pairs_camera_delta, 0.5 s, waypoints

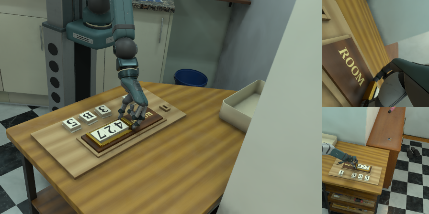R -105 47 1014, -39 89 22, 73 45 -51, 34, tips 15 10 125, 16 74 125, 6 44 67. Camera 660, 14 -82 -56

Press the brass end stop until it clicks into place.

position x=+4 y=-12 z=-18 rotation rx=+2.6 ry=+8.4 rz=-0.1 grip=+14 thumb thumb_x=+0 thumb_y=-6 thumb_z=+0 index index_x=+0 index_y=+16 index_z=+0 middle middle_x=+0 middle_y=+0 middle_z=+7
